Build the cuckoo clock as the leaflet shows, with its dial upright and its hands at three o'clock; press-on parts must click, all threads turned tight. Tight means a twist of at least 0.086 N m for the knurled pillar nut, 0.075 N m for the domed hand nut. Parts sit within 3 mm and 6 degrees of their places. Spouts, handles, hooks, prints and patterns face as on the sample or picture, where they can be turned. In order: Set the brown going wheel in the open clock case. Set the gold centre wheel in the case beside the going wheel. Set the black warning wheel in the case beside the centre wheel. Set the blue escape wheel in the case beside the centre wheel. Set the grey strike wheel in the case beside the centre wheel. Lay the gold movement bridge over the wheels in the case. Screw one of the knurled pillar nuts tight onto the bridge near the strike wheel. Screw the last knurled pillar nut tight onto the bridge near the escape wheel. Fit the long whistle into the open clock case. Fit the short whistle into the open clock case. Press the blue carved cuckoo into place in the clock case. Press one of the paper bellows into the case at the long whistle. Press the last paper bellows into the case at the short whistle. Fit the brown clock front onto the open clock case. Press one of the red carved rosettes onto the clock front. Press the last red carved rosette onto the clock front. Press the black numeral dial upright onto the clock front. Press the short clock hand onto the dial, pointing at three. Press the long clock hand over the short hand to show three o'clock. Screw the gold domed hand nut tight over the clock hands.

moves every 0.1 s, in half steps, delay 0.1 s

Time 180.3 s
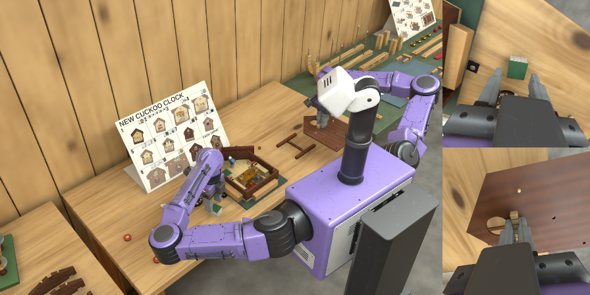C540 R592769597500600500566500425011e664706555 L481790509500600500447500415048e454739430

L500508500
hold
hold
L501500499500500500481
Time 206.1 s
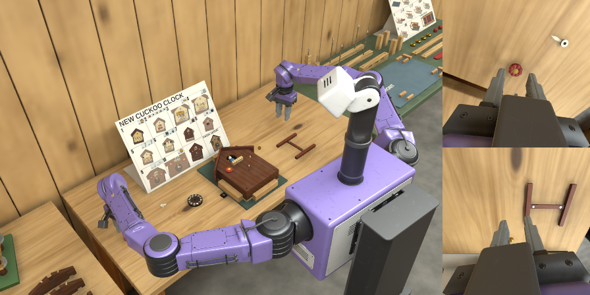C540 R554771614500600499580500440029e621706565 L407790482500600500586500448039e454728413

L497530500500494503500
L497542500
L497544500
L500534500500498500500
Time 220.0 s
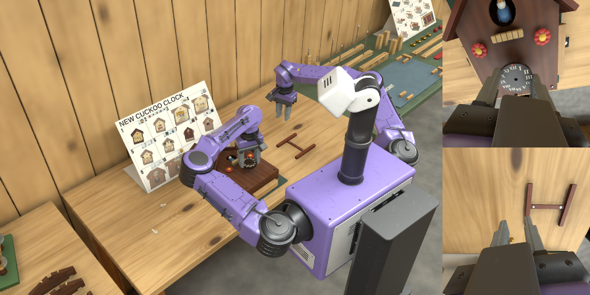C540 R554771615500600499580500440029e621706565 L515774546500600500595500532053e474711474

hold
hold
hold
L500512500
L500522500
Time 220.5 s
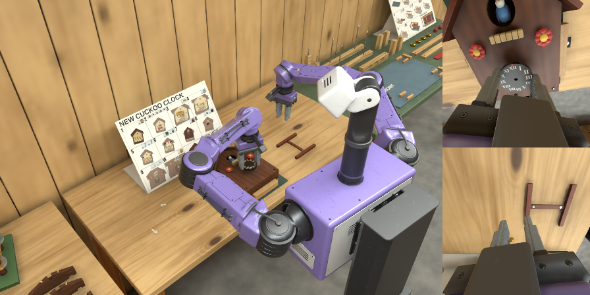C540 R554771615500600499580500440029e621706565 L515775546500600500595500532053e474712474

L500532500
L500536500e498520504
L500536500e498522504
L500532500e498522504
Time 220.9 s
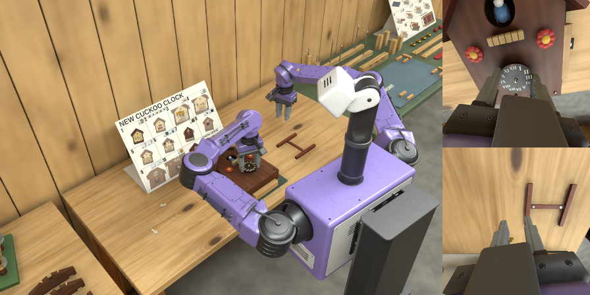C540 R554771615500600499580500440029e621706565 L515779546500600500595500532053e474713474

L500524500e499514501
Le500512503
hold
hold
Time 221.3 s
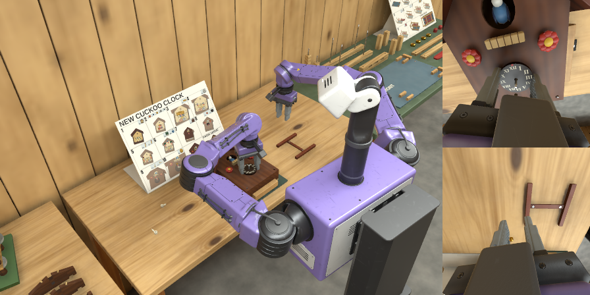C540 R554771614500600500580500440029e621706565 L515781546500600500595499532053e473715475

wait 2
L501508499
L501502499
L501500499
L501500499499500501510
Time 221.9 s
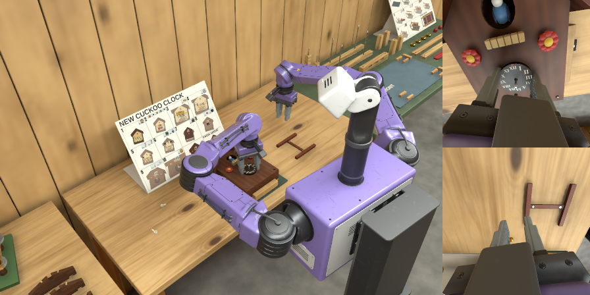C540 R554771614500600499580500440029e621706565 L515781546500600500595499532053e473715474

L501500499499500501507
hold
hold
hold
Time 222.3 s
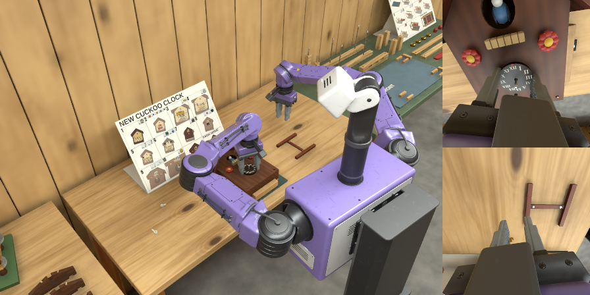C540 R554771615500600499580500440029e621706565 L515781546500600500595500532054e473715474

hold
L500496500
L499478499
L499456499
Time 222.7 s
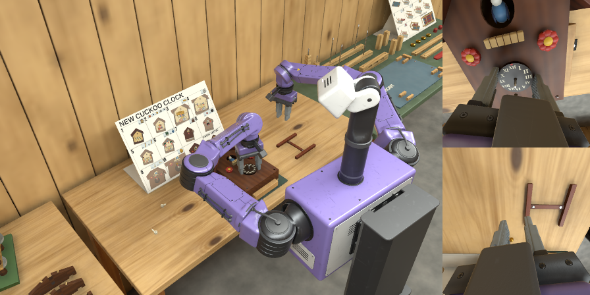C540 R554771615500600499580500440029e621706565 L515781546500600500595500532060e474715475

L496440498e499470490
L487436495500504500480e495472486
L468450489500514500500e482488475
L440468480500526500500e469502464
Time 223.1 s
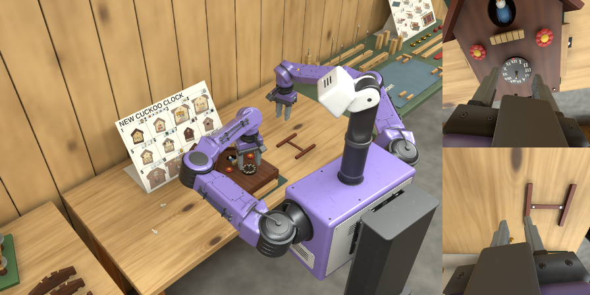C540 R554771615500600499580500440029e621706565 L515774546500600500595500532055e474711474

L411492469500540500500e452520446
L387510461500550500500e444534434
L370524454500558500500e443542427
L364532451500560500500e446544422
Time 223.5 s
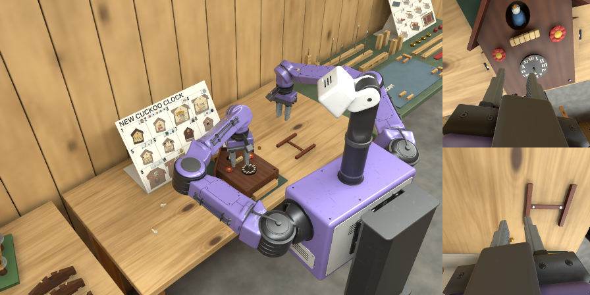C540 R554771615500600499580500440029e621706565 L504771543500600500599500515040e468712467

L362534451500562500500e453544423
L362534451499562501500e459546421
L362536451499562501500e466546425
Re500500500 L362538451499562501500e471544431
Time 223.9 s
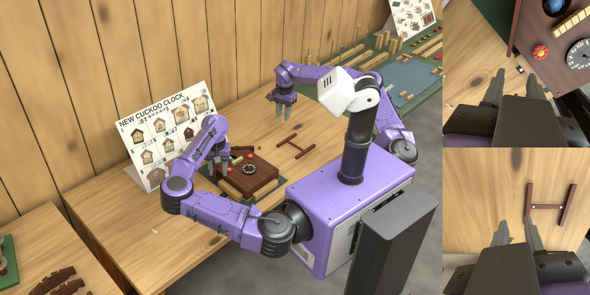C540 R554771615500600499580500440029e621706565 L484776536500600500599500484040e460719455

L362540451500560500500e477540437
L364542451500560500500e484538441
Re500500500 L364542451500560500500e486536447
L364542451500560503500e490534454
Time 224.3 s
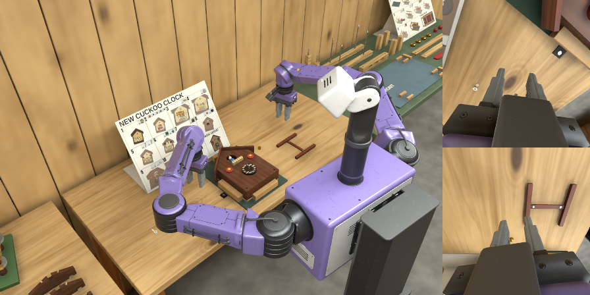C540 R554771615500600499580500440029e621706565 L463781529501600500589499454040e456726445

L369540453500556503500e493528463
Re496494498 L378538458500548503500e498524472
L401532464500532500500e498518480
L426524473e499514490
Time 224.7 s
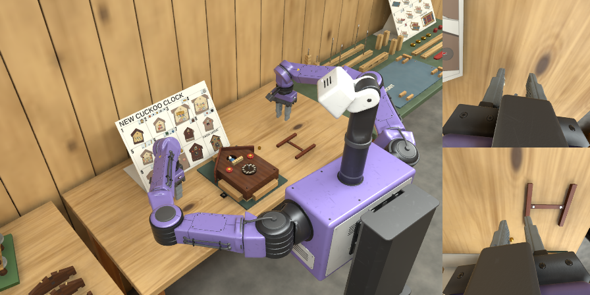C540 R554771614500600499580500440029e621706565 L443788522500600500571500430040e455730439

L454516483
hold
hold
hold
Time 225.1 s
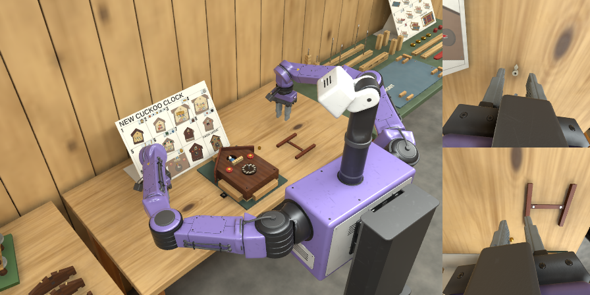C540 R554771614500600499580500440029e621705565 L433791518501600500566499425040e454732437

hold
L499512499501500501487
L497524497500498503500
L497534497
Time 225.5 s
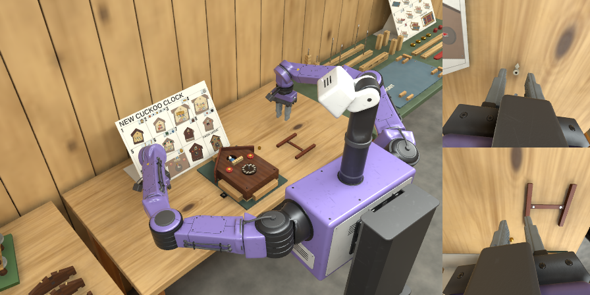C540 R554771615500600499580500440029e621705565 L433791518500600500566500425027e454732437

L499536499
L500528500
L500518500
hold
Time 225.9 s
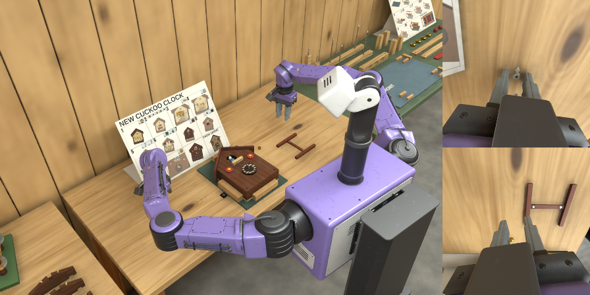C540 R554771615500600499580500440029e621705565 L433796518499600500566500425027e455734437

hold
hold
L500500500500500500473
hold
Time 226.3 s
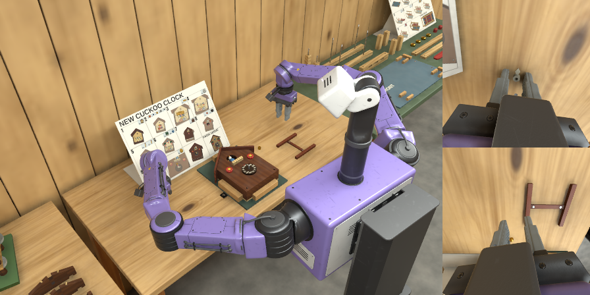C540 R554771615500600499580500440029e621705565 L433797518499600500566500425027e455734437

hold
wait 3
L503480500
L508460503
L528446509
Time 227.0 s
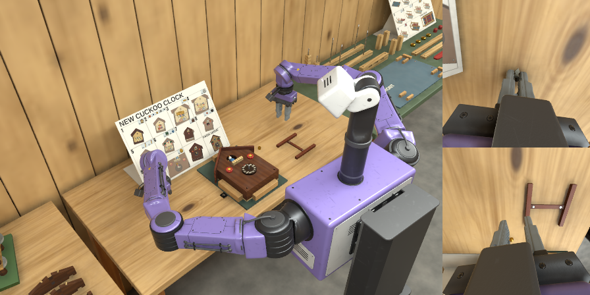C540 R554771615500600499580500440029e621705565 L433797518499600500566500425011e455734437

L553444516e498480504
L585448527e501486510
L611454536
L629458544500500497500
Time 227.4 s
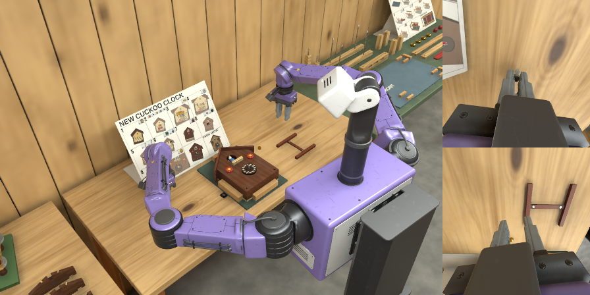C540 R554771614500600499580500440029e621705565 L439789520499600500566501425011e454731437

L637464547
L640466547e511482550
L640466547e514482556
L640466547e519484559
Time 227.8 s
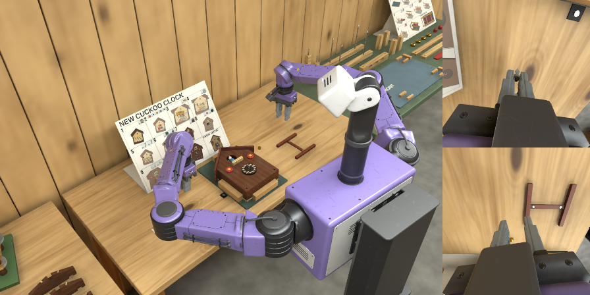C540 R554771614500600499580500440029e621705565 L458783527500600500566500425011e455728443

L640466547e523476566
L640468547e527478570
L641468546e533474573
L641470546e541474582
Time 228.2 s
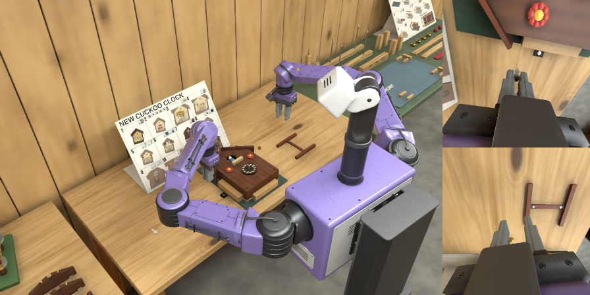C540 R554771614500600499580500440029e621705565 L479778534500600500566500425011e458725453

L641472546e547476582
L636476546
L626480544
L604488535501500499500
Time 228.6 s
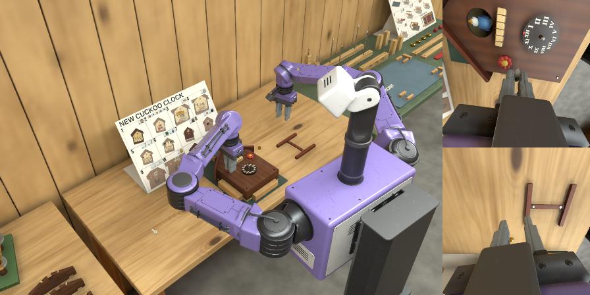C540 R554771615500600499580500440029e621705565 L500774541500600500566500425011e465721465

L578492525e537492545
L549498514
hold
hold
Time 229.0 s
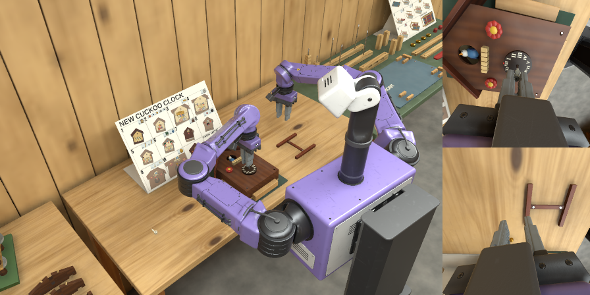C540 R555771615500600499580500440029e621705565 L514772546500600500566500425011e472719473

hold
hold
L499506501
L497512500500502500500
L497518500
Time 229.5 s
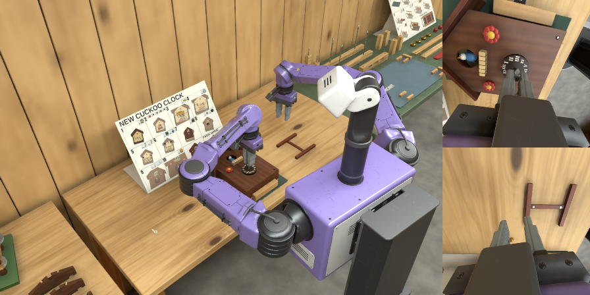C540 R554771615500600499580500440029e621705565 L516772546500600500566500425011e472719474

L497518500
L499514501
L500508500
hold
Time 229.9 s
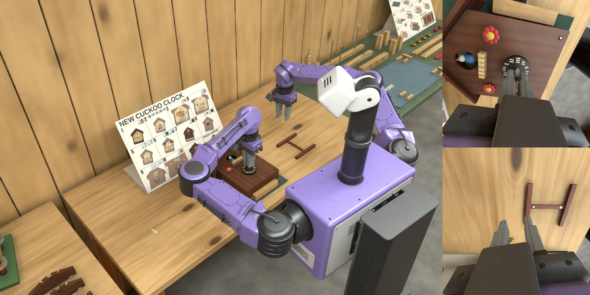C540 R554771615500600499580500440029e621705565 L515774546500600501566500425011e472720474

hold
hold
L500512500
L500524500
L500534500
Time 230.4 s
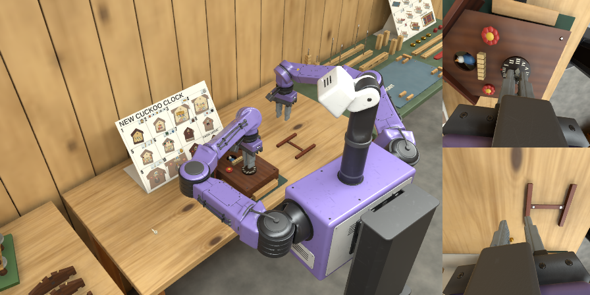C540 R554771615500600499580500440029e621705565 L515775546500600500566500425011e472721474

L501538499
L501528499e499518499
Le499516501
hold
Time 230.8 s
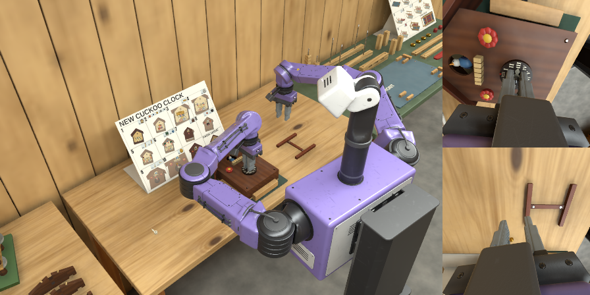C540 R554771614500600499580500440029e621705565 L515779546500600501566500425011e472722474

hold
hold
hold
R486510491500496500500 L500508497
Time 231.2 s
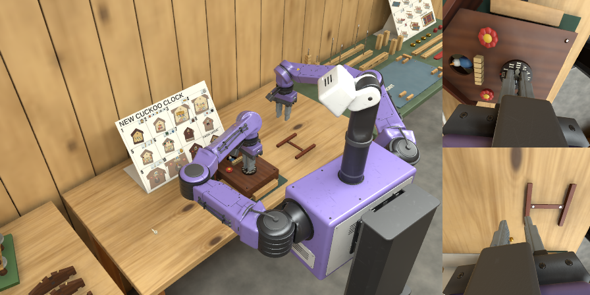C540 R554771614500600499580500440029e621705565 L515779546500600501566501425011e472723474

R471522481500492500500 L500500497
R447538464500486500500 L500498497
R431550452501482499500 L500498497499500499510
R417558441501480499500 L500498497500500500508
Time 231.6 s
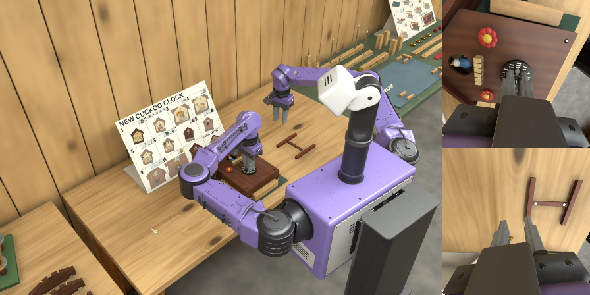C540 R550775612500600499582500443029e619706565 L515779546500600500566500425011e472723474

R412562435500478500500 L501494499
R413562436500478500500 L500478500
R420560441500480500500 L500458500
R434548452501484501500 L493446496500504500500
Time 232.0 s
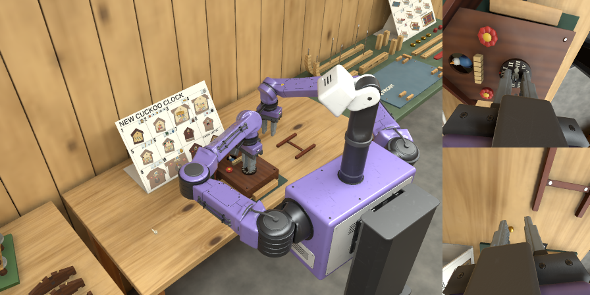C540 R537784602501600500588499453029e610710564 L515778546500600500566500425019e472722474

R450536461 L482446487500510500508e488476481
R470522476 L457464469500524500500e472496464
L432482451500538500500e457514445
L407502436500552500500e442530420
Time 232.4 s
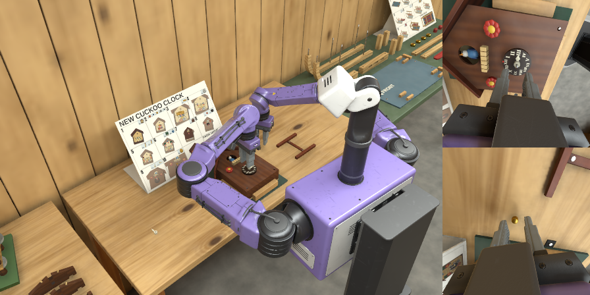C540 R530790597500600500591500457029e603714563 L512771544500600501561501421027e470719472

L392516423499560499500e438536404
L384524417500566500500e441542396
Re500500500 L380528412499568501500e447544388
L378530414499568501500e456540385
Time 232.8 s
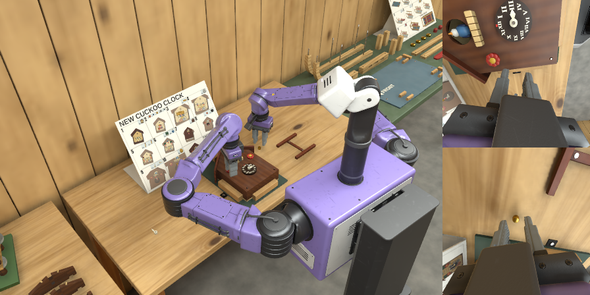C540 R529790596500600500591500458029e603714563 L496773533501600501534501406027e461723459

L378532414499568501500e466542387
L378532414499568501500
L378532414499570501500
L378532414499570501500
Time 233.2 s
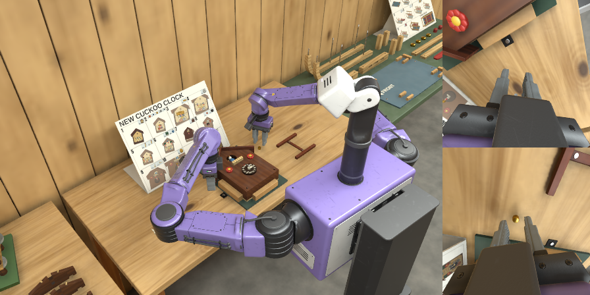C540 R529790596500600500591500458029e603714563 L478777520501600500499500400027e455730442

L378530414500570500500e495522395
L380530412500570500500e501520401
L377530412500568500500
L379534411499568501500
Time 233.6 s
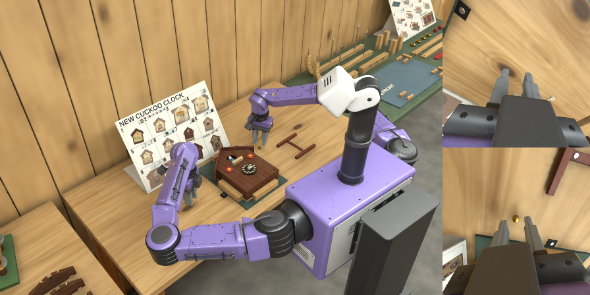C540 R529790596500600500591500457029e603714563 L459782507501600500463501407027e454733425

L378534414499568501500
L385536418499560501500
L394534424500550500500
L413528436501532501500
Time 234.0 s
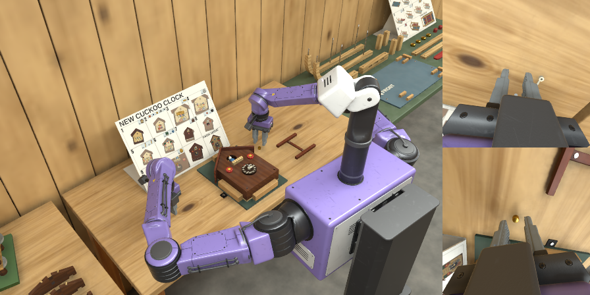C540 R529790596500600500591500457029e603714563 L441787495501600500435500424027e455734413

L434522452501518501500
L459512470
hold
L492502494
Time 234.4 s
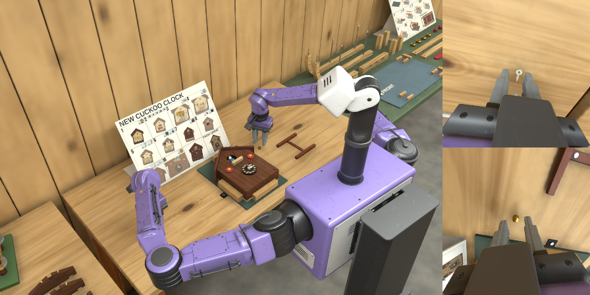C540 R529790596500600500591500457029e603714563 L431791487500600500427500432027e456733407

hold
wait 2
R499514499 L500514500e500510503
R496528498 L500526500e501516501
R496540498 L500536500e500516506
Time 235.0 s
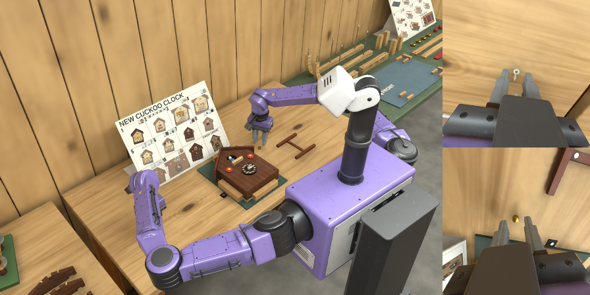C540 R529790596500600500591500457029e603714563 L431791487500600500427500432027e456733407

R496542498 L499538499
R499532499 L499530499
R501522499
L500508500
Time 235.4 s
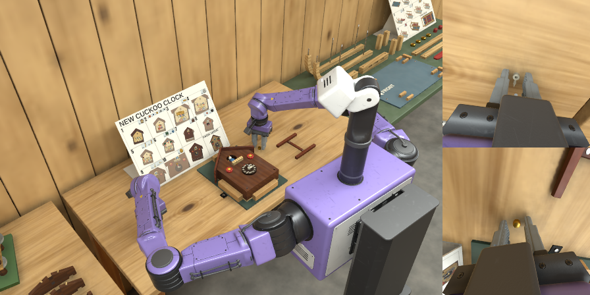C540 R528796596500600500591500458029e602717563 L430796487500600500427500432027e456735407

hold
hold
R500500500500500500471 L500500500500500500473
hold
